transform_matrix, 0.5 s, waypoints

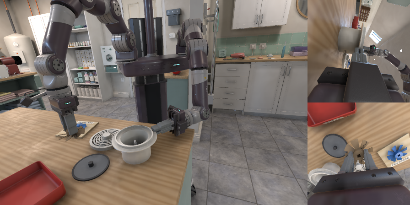R 384 -474 107, 0 0 -100, -86 -50 -1, 32. L 471 -184 72, 17 -98 -2, 1 -2 100, 4. Base. Camera 940 -335 374, -89 29 -36, 33 94 -7
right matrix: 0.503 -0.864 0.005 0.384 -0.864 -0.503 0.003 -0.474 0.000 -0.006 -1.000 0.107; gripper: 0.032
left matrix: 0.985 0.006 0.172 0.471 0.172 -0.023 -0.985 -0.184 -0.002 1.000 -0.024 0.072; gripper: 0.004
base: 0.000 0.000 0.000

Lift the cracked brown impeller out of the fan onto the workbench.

right matrix: 0.430 -0.903 0.003 0.374 -0.903 -0.430 0.001 -0.495 0.001 -0.003 -1.000 0.040; gripper: 0.000
left matrix: 0.985 0.017 0.174 0.471 0.175 -0.031 -0.984 -0.184 -0.011 0.999 -0.033 0.071; gripper: 0.000
